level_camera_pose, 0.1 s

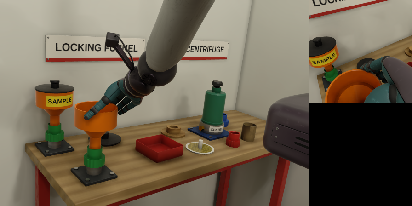R -116 231 748, -66 74 13, 15 -4 99, 96, tips 22 -14 122, 22 106 124, 2 101 125, -13 97 122, -28 98 106. Base. Camera 408, 2 26 97, 100 -9 0
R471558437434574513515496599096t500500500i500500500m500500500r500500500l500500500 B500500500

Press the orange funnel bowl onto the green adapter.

R471557437434575512514497599096t501497498i500505498m500505500r500505500l500504498
